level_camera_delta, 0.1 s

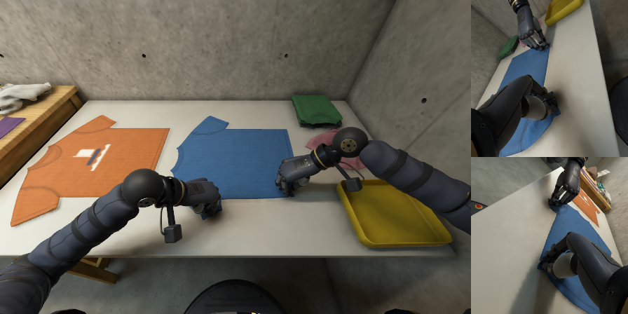R 162 494 297, -2 100 1, -100 -2 0, 0, tips 15 37 125, 22 52 126, 5 52 126, -12 47 122, -28 49 109. L -75 494 229, 1 100 1, -87 2 -50, 0, tips 14 -38 125, 20 -53 126, 4 -50 126, -13 -47 122, -28 -49 109. Base. Head 0 49. Camera 510, 0 75 66, 100 0 0

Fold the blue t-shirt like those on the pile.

R501504499499500500500t506539479i496478489m500489494r500500500l500500500 L499504499499500500501t506460478i499523489m501512493r500499500l500500500 B500500500
